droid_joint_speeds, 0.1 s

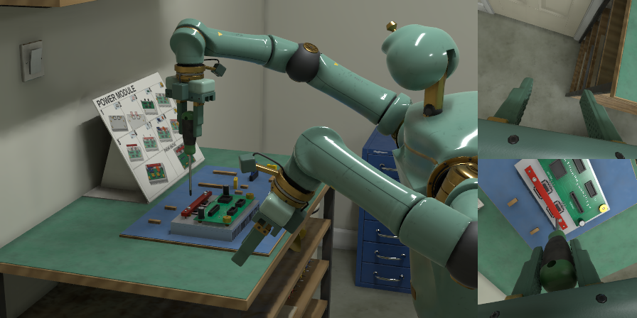R joints 138 19 -111 49 -104 124 110, 657 -202 242, 0 2 -100, -82 57 1, 33. L joints 129 83 -89 126 -121 94 5, 516 347 182, 54 -11 -83, -21 -98 -1, 60. Torso joints 164. Camera 491 1568 702, 3 -96 -29, -100 -3 1

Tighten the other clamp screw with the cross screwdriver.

[0.05, 0.00, -0.19, -0.14, 0.12, 0.09, -2.25, 0.82, 0.00, -0.01, 0.00, 0.00, 0.00, 0.00, 0.00, 0.45, 0.000]
